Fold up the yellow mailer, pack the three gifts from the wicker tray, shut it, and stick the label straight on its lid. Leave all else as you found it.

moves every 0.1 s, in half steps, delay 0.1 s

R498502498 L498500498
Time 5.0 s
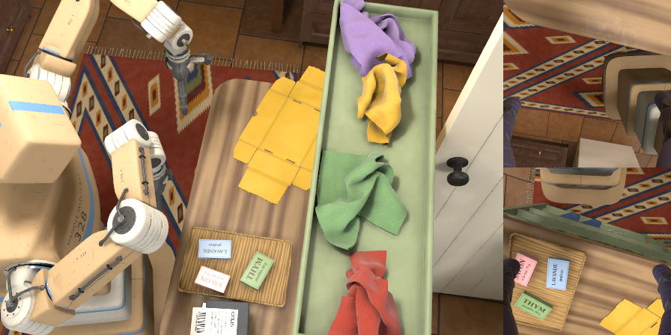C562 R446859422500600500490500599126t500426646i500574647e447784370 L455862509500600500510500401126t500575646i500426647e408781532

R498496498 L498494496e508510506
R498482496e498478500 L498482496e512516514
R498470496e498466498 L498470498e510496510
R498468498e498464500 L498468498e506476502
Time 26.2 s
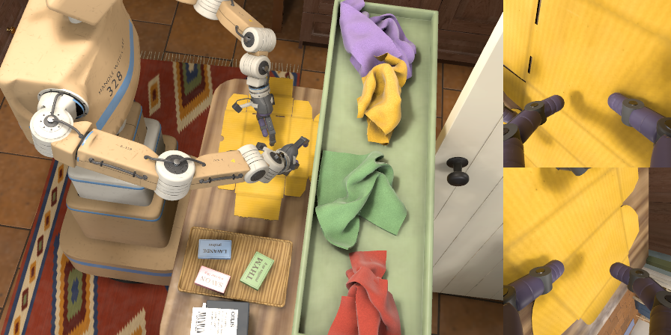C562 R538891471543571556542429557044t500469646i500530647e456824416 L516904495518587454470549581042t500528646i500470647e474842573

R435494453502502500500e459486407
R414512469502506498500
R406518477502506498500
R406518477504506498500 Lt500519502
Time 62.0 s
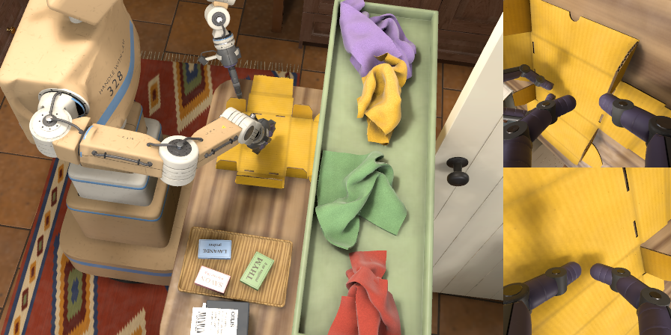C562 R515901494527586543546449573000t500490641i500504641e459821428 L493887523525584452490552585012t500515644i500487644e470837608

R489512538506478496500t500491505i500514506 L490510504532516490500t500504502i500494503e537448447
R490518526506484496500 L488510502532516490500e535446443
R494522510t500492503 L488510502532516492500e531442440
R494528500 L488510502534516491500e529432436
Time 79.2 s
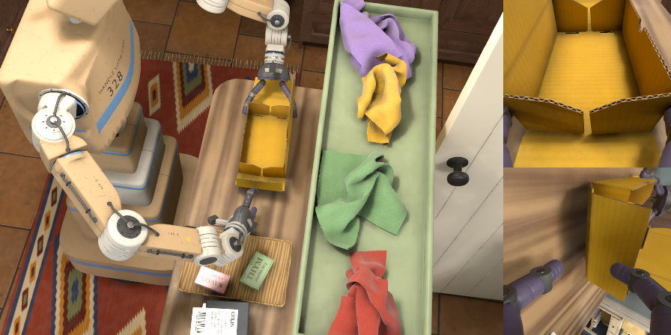C562 R506893436530552580506415553045t500469646i500530646e431827384 L518902517492547412400500509126t500577645i500424645e476840577

R507520554
R507526562 Lt500489504i500520506
R505524560 Li500521506
R505512558 Lt500487505i500524507
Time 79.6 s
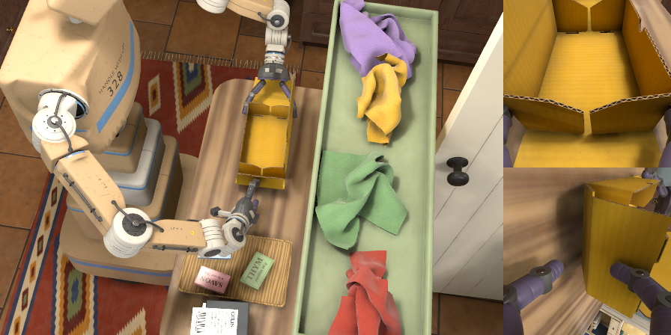C562 R507897445530552580506415553045t500469646i500530646e433830387 L518903516492547412400500509126t500577644i500424645e476840577

R503498558500498500500e522496518 Lt500486505
R503488560i500511505e522490516 Li500525507
R501484564i500519508 Lt500482506i500526507
R501482572494498502500i500528510 Li500527507
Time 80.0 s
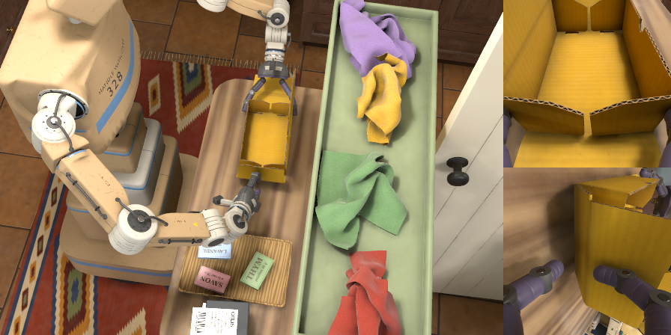C562 R509895454531551580506415552024t500469646i500509639e436830389 L518903519493547412400500509126t500578644i500424645e476840579

R501484576488496502500i500536511 Lt500483506i500524507
R503494578478496502500i500540509 Lt500488505i500518507
R503500542470500502500i500521501 Lt500483506i500527508
R500504526466500505500i500509499 Lt500479506i500533508
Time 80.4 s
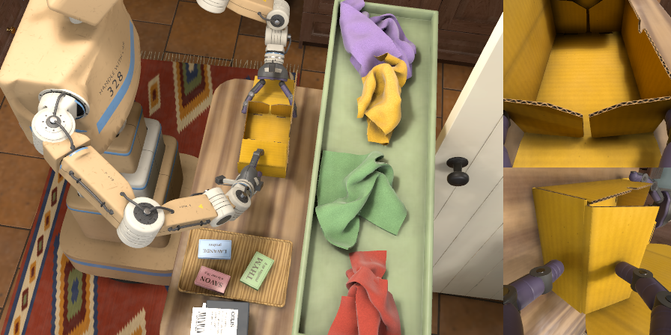C562 R510893467529560575507421561058t500469646i500544649e442825394 L517903517492547412400500509126t500577644i500423644e476840578

R498510516462500505500t500505499i500510498 Lt500479507
R498516512462500505500t500507498i500498498 Lt500481506i500531508
R498518512462500505500i500494499 Lt500481506
R498520512462500505500
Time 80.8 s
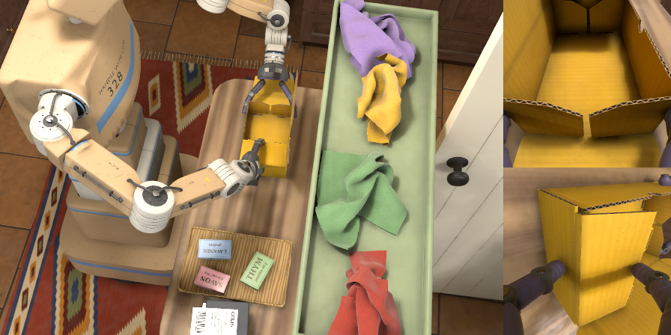C562 R510895469527578556509440580063t500473645i500552647e449818401 L517903517492547412400500509126t500576644i500423645e476840578

R498522510462500505500i500492500
R498522508464500505500i500494500
R498518508466500505500t500505500i500493500
R498516508468500504500t500506500e527476576
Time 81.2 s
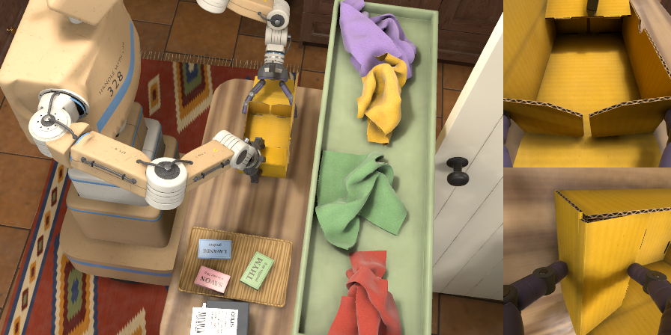C562 R510899470525591533510464593056t500474644i500547647e456813415 L517903517492547412400500509126t500576644i500423645e476840578

R498514508474500504500t500507500i500495500
R496510506484500502500
hold
hold
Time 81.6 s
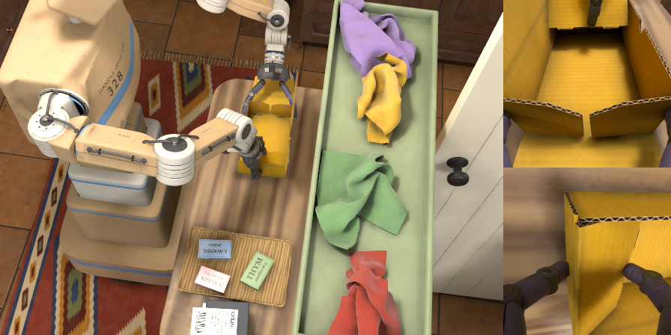C562 R510900470523596518510479597050t500477645i500543646e459810423 L517903517492547412400500509126t500577644i500423645e476840578

R496508504498500502500 Lt500481506i500530508
R496514504488502498500 Lt500491503i500514505
R496522506478502496500 Lt500501500i500500501
R496524504474500498500t500505498i500497500 Lt500502499i500498499
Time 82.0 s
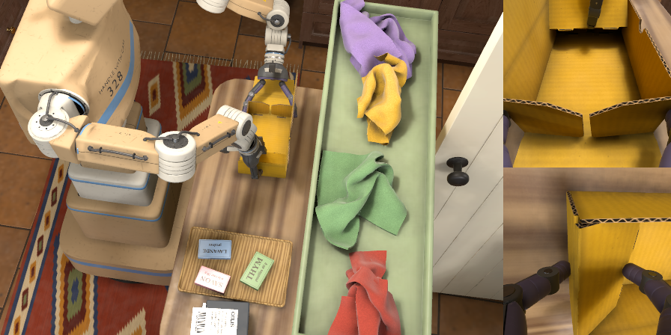C562 R510901470525596511511486598048t500478645i500542646e460810428 L517903517492547412400500509126t500577644i500422644e476840578

R496524502474500502500t500506498i500496500 Lt500504498i500497498
R496520500476500504500t500511498i500491500 Lt500505497i500497497
R496514498480500502500t500510498i500489499 Li500498498
R496506496492502500500t500510498i500487498 Lt500501499i500499499
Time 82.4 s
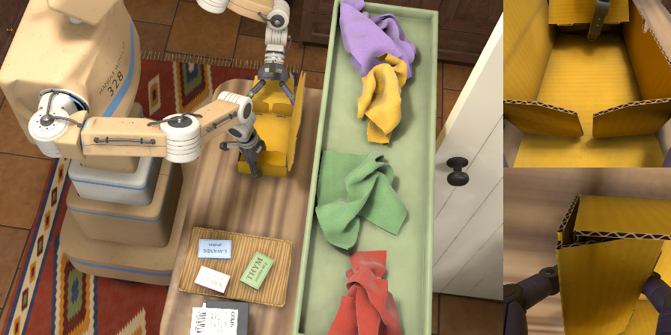C562 R510905470523597493511504599040t500482644i500538646e461812441 L518903517492547412400500509126t500585640i500415640e476840578

R496504494506502500500t500511497i500486498 Li500501500
R496504490514500500500t500513497i500486498 Lt500498501
R494502488516500498500t500513496i500485498 Lt500494503i500507503
R492500488516500498500t500515495i500485498 Lt500488506i500516507
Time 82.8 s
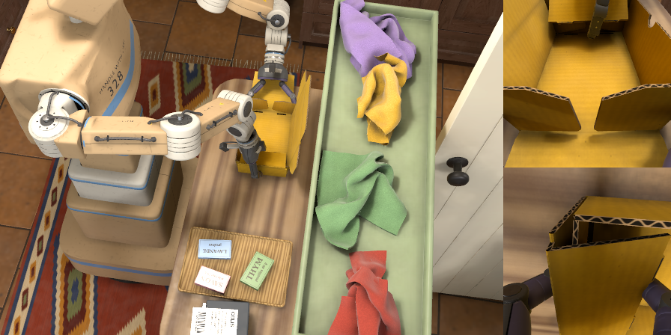C562 R510905468524597497511501599028t500486645i500531645e461812435 L518903517492547412400500509126t500585639i500415640e476840577

R492500486514500500500t500515494i500485497 Lt500481508i500528510
R496502490510500500500t500517493i500483497 Lt500479507i500533508
R496502494508500500500t500518493i500482497 Lt500485505i500522506
Rt500518492i500480496 Lt500483507i500521507
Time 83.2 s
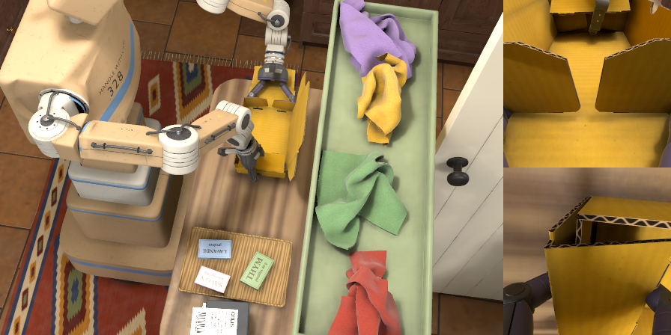C562 R509905467525597503512494599029t500486645i500531644e460812429 L518903516492547412400500509126t500579643i500425644e476840577

Rt500519491i500479496 Lt500487506i500513506
Rt500520491i500478496 Lt500489506i500509505
Rt500521490i500478496 Lt500491505i500507504
Rt500522489i500476495 Lt500492504i500507504
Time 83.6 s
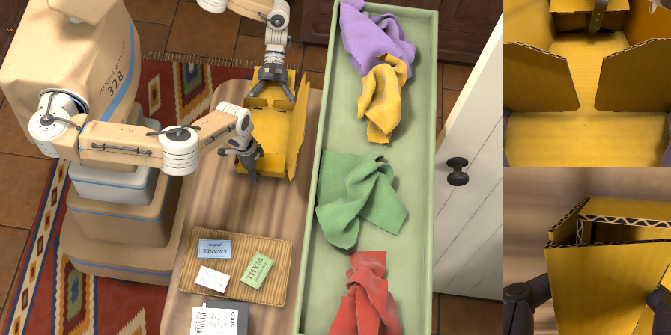C562 R509905467525597503512494599028t500486645i500531644e460812429 L517903517492547412400500509126t500580643i500421644e476840577

Lt500493503i500506503
R498502498t500518492i500481496 Lt500494503i500505503
R500498498t500506498i500494500 Li500505502
R500494498506498498500t500499500i500501501
R500494500508498498500t500497500i500504501 Li500505502
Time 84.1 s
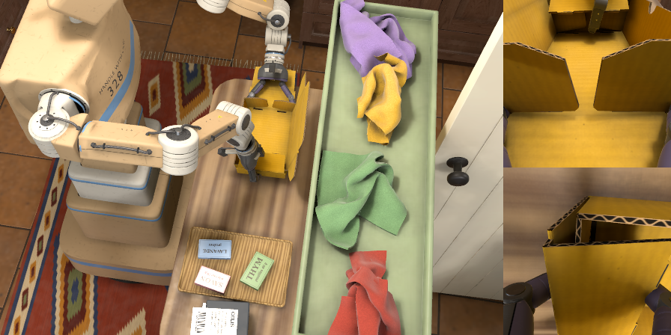C562 R509905467525597503512494599030t500485646i500531644e460812429 L517903517492547412400500509126t500581643i500419643e476840577

R500496502t500496499i500505500 Lt500495502
R498498506t500474499i500518501
R498498508504498500500t500463498i500528501
R498498506t500464496i500523500
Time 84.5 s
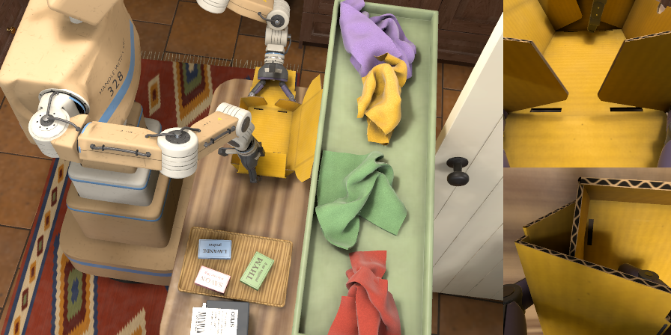C562 R510904468525597507511490599071t500460646i500548646e460811427 L518903517492547412400500509126t500581643i500417642e476840578

R498500504502500500500t500482498i500507500 Lt500495502
R498500506t500501501i500494500
R498500506502500500500t500509502i500490500
R498498506504500498500t500510502i500492500
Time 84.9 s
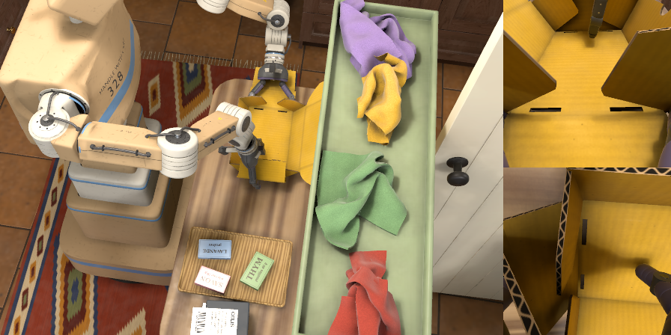C562 R510903469525596508511489599089t500446645i500552646e460811427 L518903517492547412400500509126t500580643i500417642e476840577

R498498506t500508501
R498498506t500506501
R498500506502500500500
R498500506
